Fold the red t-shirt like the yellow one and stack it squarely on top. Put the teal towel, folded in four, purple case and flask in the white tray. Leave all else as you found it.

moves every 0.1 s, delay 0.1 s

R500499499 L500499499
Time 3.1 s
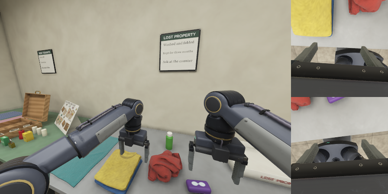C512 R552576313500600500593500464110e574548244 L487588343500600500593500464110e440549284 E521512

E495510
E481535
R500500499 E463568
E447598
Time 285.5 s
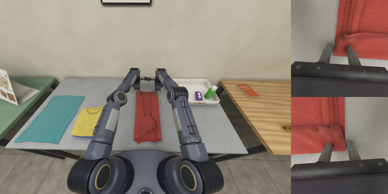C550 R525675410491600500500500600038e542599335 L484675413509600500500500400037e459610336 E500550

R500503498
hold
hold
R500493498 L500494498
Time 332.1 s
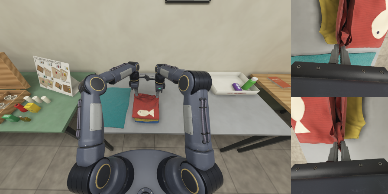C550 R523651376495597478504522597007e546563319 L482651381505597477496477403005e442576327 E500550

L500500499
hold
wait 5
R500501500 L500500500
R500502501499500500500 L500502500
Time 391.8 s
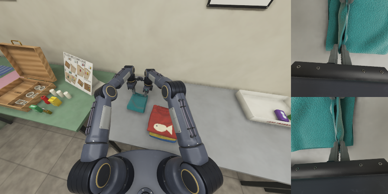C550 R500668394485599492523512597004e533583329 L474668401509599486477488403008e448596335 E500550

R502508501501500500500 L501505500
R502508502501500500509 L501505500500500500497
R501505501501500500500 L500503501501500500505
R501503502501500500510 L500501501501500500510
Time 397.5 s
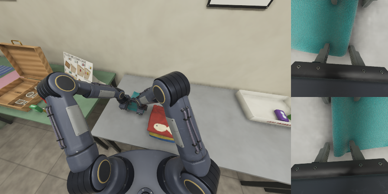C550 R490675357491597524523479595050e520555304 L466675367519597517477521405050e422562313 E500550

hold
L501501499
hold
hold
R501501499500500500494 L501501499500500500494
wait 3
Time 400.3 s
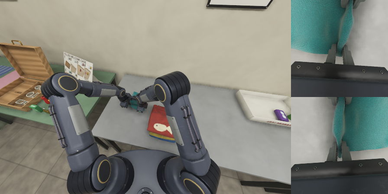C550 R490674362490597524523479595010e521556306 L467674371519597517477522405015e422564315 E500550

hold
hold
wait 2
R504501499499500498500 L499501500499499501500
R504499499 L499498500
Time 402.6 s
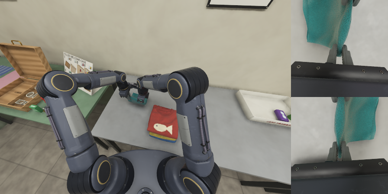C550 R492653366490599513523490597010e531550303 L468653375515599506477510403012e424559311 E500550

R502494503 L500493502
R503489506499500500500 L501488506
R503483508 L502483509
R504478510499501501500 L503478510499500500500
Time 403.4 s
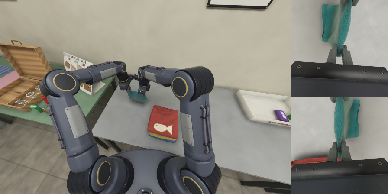C550 R494638373489599510523493597010e535549304 L469638382515599504477508403012e427558311 E500550

R503472507499500500500 L502472508499500500500
R503472507 L502472507
R503472507499500501500 L502472507499500501500
R502472505 L502472506
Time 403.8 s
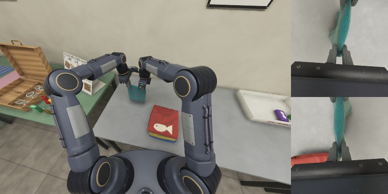C550 R495627377488599509523494597010e536549303 L470627385515599503477506403012e430558312 E500550

R502471504499500500500 L502471504
R501471501 L500470501
R500470498499500500500 L500468499
R500469495 L499468495
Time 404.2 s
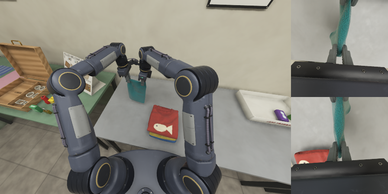C550 R495615378488599508523495597010e537548303 L470614386515599503477506403012e432556312 E500550

R500471493 L499471493
R500478492500499500500 L500479491499499500500
R500487491500497500500 L500487491499497500500
R503494491500495500500 L502493490500495500500
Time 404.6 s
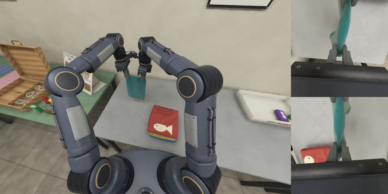C550 R495606375487599508521495598010e537546300 L470605383515599502479505402012e433554309 E500550

R506495491500494500500e502496494 L505495488501494500500
R510495490500494500500e505495493 L509495486501494500500
R513495489500494499500 L512496485500494500500
R517496489500494499500 L516496484500494500500
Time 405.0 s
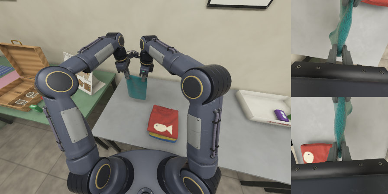C550 R498604372487599508513494599010e540543297 L473604378514599504487506401012e432550304 E500550

R519497488500494500500 L518496483500494500500
R521497487500494500500 L521497481500494500500
R524497486500494500500 L523497480500495500500
R527497486500494500500 L526497478501494500500
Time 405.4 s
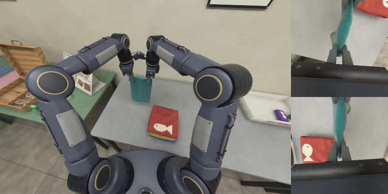C550 R507603367487599506505494600010e548539292 L482603371514599506495506400012e434546300 E500550

R528498485500494500500 L528498477501494500500
R531498484500494500500 L531498475500494500500
R532498484500494500500 L531499475500494500500
R531498486500494500500 L530499476500495500500
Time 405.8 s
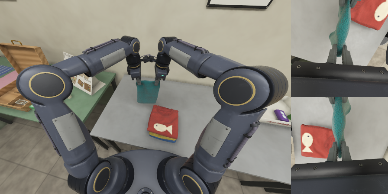C550 R519602361485599506496494600010e557536285 L494602361513599508504507400012e437543296 E500550

R528499487500495499500 L527499478500496500500
R521500490500497499500 L520499484500497500500
R513499494500498500500 L512499490500498499500
R506499497 L505500495500499499500
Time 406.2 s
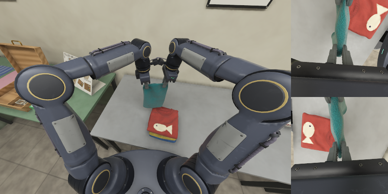C550 R528602357485599505491494599010e562535280 L503602355513599508509507401012e440541294 E500550

hold
hold
L499499498
hold
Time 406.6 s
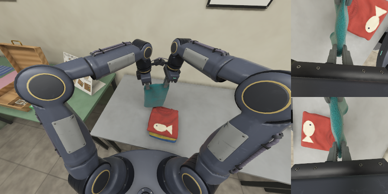C550 R529602357485599505491494599010e562535280 L503602354513599508509507401012e440541294 E500550

hold
hold
hold
hold
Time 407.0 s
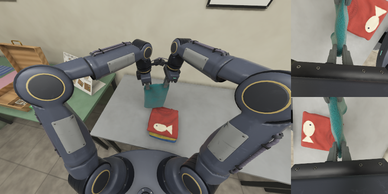C550 R529602357485599505491494599010e562535280 L503602354513599508509507401012e440541294 E500550

hold
hold
hold
hold
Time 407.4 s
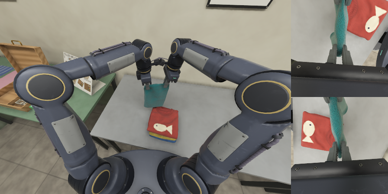C550 R529602357485599505491494599010e562535280 L503602354513599508509507401012e440541294 E500550

hold
hold
hold
hold
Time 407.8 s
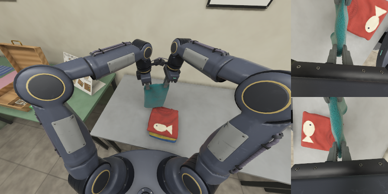C550 R529602357485599505491494599010e562535280 L503602354513599508509507401012e440541294 E500550

hold
hold
hold
B500497499
B500491498
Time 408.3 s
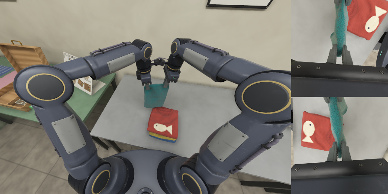C550 R529602357485599505491494599010e563535280 L504602354513599508509507401012e440541294 E500550

L501499499 B500484497
B499478495
B499471493
B499465492
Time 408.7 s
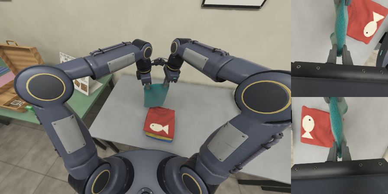C550 R529602357486599505491494599010e563535280 L504602354513599508509507401012e440541294 E500550

B499459490
B499454489
B499450488
B498445487
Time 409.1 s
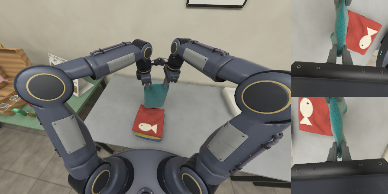C550 R529602357485599505491494599010e563535280 L504602354513599508509507401012e440541294 E500550

B498441486
B498436485
B498431484
B498430484
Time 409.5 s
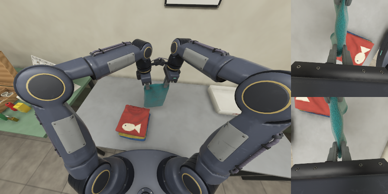C550 R529602357485599505491494599010e562535280 L503602354513599508509507401012e440541294 E500550

B498428483
B497427483
B497424482
B497425482
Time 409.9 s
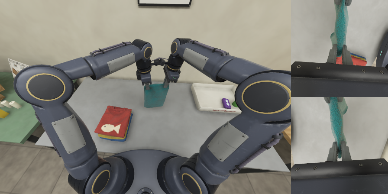C550 R529602357485599505491494599010e562535280 L503602354513599508509507401012e440541294 E500550

B498425482
B498425483
B498426483
B497428483
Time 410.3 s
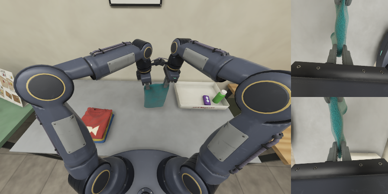C550 R529602357485599505491494599010e562535280 L503602354513599508509507401012e440541294 E500550

B497432484
B498433485
B498438485
B498441486
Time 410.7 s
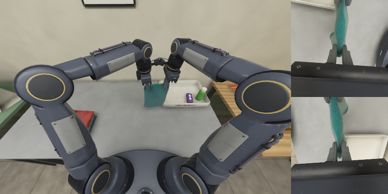C550 R529602357485599505490494599010e562535280 L503602354513599508509507401012e440541294 E500550

B498446487
B499451489
B499456490
B499463491
